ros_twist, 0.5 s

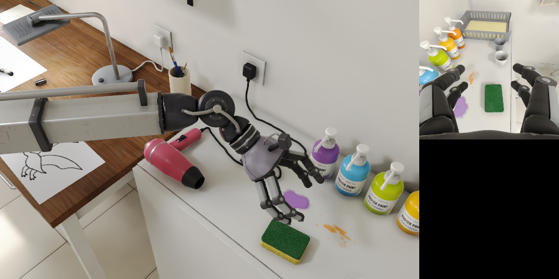R -12 -972 979, -47 -67 -58, -82 57 -1, 86, tips 18 -51 147, 18 51 147, -18 51 147, -18 -51 147. Camera -444 -778 1611, 69 -2 -73, -5 -100 -1

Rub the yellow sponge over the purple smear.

twist: {linear: {x: 0.002, y: 0.000, z: -0.066}, angular: {x: 0.01, y: -0.01, z: 0.00}}
gripper: {position: 0.086}
thumb: {thumb_x: 0.000, thumb_y: 0.000, thumb_z: 0.000}
index: {index_x: 0.000, index_y: 0.000, index_z: 0.000}
middle: {middle_x: 0.000, middle_y: 0.000, middle_z: 0.000}
ring: {ring_x: 0.000, ring_y: 0.000, ring_z: 0.000}
